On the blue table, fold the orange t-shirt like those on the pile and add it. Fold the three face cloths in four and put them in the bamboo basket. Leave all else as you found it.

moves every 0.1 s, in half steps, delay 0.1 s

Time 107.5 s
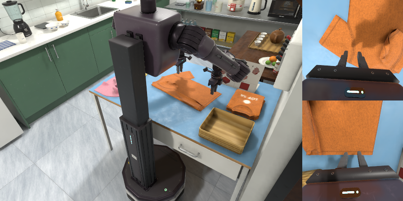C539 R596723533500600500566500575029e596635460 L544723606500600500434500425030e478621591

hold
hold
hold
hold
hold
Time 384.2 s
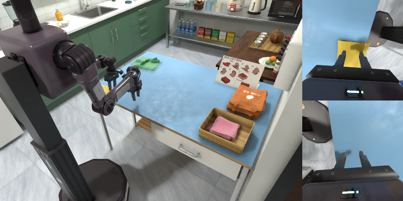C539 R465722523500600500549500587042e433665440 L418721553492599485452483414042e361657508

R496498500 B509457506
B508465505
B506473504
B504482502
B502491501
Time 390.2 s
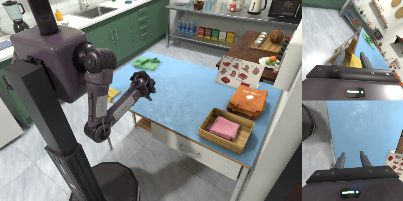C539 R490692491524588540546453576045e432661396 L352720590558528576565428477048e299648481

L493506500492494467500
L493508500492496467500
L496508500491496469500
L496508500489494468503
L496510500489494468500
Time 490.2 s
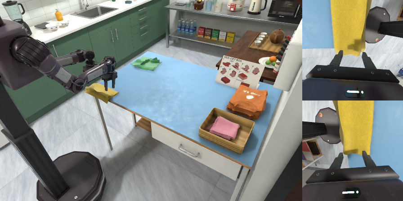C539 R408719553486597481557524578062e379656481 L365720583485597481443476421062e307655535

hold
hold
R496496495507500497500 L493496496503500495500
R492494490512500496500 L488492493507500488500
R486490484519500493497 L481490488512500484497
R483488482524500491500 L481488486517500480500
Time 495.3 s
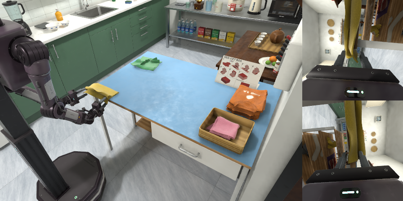C539 R399737543541500591500400501027e362666439 L353737574574501567500600499045e267666504

R499492497 L500492500500500500460
R499490497 L498492499500500500460
R500492500 L498496499500500500464
hold
L501498498
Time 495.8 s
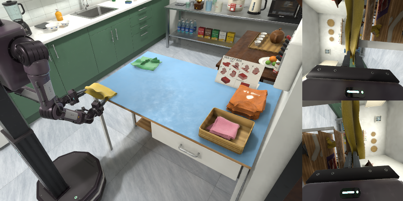C539 R399735543541500591500400501003e362666438 L353736574574501567500600499005e266665504

hold
hold
hold
L500500500
hold
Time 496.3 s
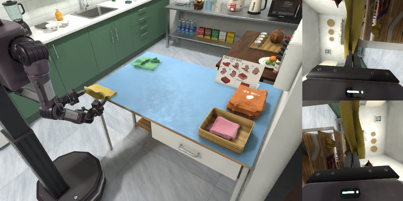C539 R399735543541500591500400501003e362666438 L353736574574501567500600499004e266665503

hold
hold
R500488500499500502500 L501486498499500502500
R503474499498500503500 L501472498498500503500
R502462497493500507500 L501460498494500506500
R502454497488500509500 L500452496490502508500e451486472
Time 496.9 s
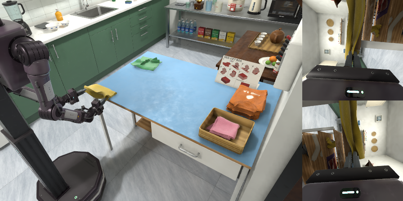C539 R400732543541503591502400502003e362665431 L353732574574503567498600497004e260664501

R502450497484500511500 L504448498484502511500e451484472
R504448498482500515500 L506448501480500513500
R503446499481500516500 L507446504479500515500
R503446499479500515500e500484458 L505446503481500516500
R504442498480498513500e499484464 L504442500482500515500
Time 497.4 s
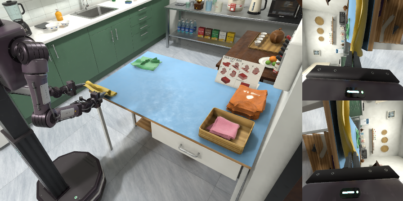C539 R400718543539523589515403519003e362660416 L355718574573523564486597481003e249660495

R503438495483498513500e503486469 L504438498481500512500
R500434496483500513500 L504434498481500512500
R503434495483502513500 L504434498483500513500
R502432497483500513500 L504434498483500513500
R500434496483500513500 L502434497483500513500
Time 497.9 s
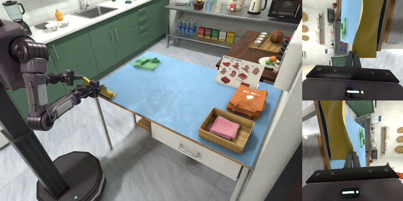C539 R401702542535541584525409534003e363658410 L356702574569541559475591466003e245658493

R501434494484500511500 L502432497484500511500
R500434493485500509500 L500434496486500510500
R496434491486500510500 L498434492486500510500
R496436488488500509500 L496436488488500509500e519508500
R494436487488500509500 L492436486488500509500
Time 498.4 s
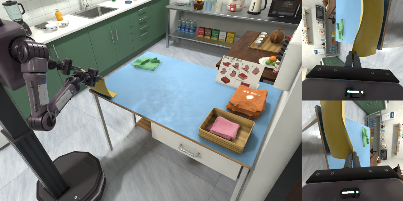C539 R401682540529558576535419548003e366658410 L356682573563558551465581452003e247659495

R492436486489500510500e492510521 L493436484488500509500
R492444486490500508500e483510524 L493444484490500508500
R493456489491500506500e479512527 L491458488491500506500
R494468491493500503500e476510527 L494468491493500503500
R494478494496500502500e477508521 L495476492496500502500
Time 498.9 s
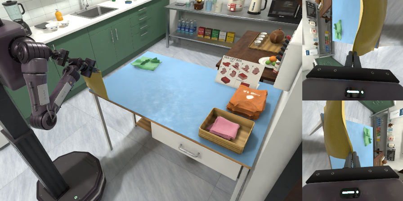C539 R400669537525566571540426554003e363660415 L354669570559566546460574446003e250661497

R496488495e489504514 L499488494
Re496502507
hold
hold
hold
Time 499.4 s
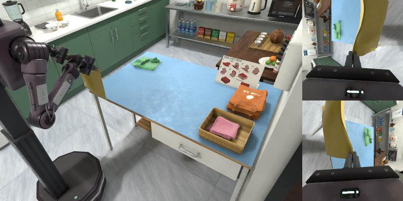C539 R399666536524567570541428556003e360661417 L354666569559568545459572444003e251662499

hold
hold
hold
hold
hold
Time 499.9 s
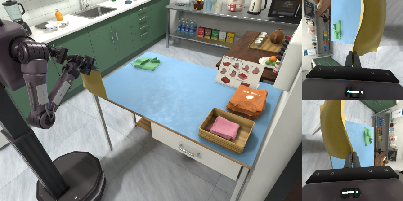C539 R399666536524567570541428556003e360661417 L354666569559567545459572444003e251662499

hold
hold
hold
hold
hold
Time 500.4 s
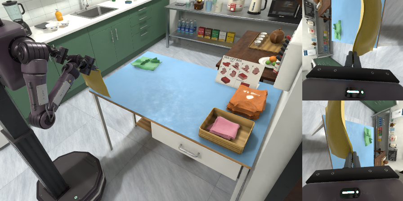C539 R399666536524567570541428556003e360661417 L354666569559567545459572444003e251662499

hold
hold
hold
hold
hold
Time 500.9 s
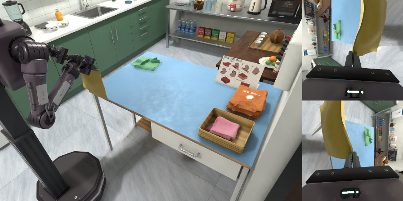C539 R399666536524567570541428556003e360661417 L354666569559567545459572444003e251662499

hold
hold
hold
hold
hold
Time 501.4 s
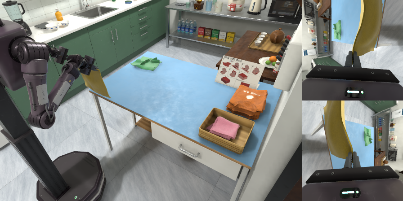C539 R399666536524567570541428556003e360661417 L354666569559567545459572444003e251662499

hold
hold
hold
hold
hold
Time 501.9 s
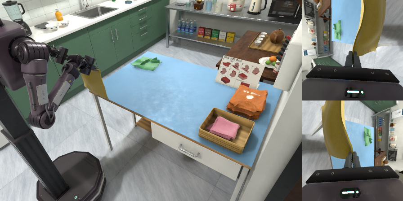C539 R399666536524567570541428556003e360661417 L354666569559567545459572444003e251662499

hold
hold
hold
hold
hold
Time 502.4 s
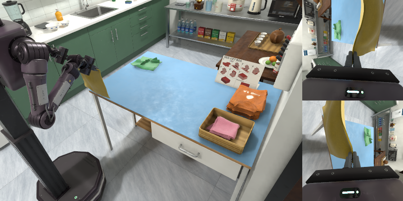C539 R399666536524567570541428556003e360661417 L354666569559567545459572444003e251662499

hold
hold
hold
hold
hold
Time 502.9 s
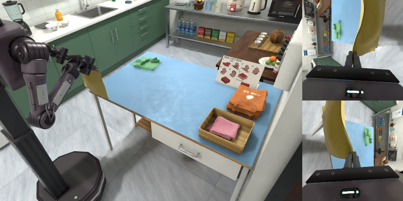C539 R399666536524567570541428556003e360661417 L354666569559567545459572444003e251662499

hold
hold
hold
hold
hold
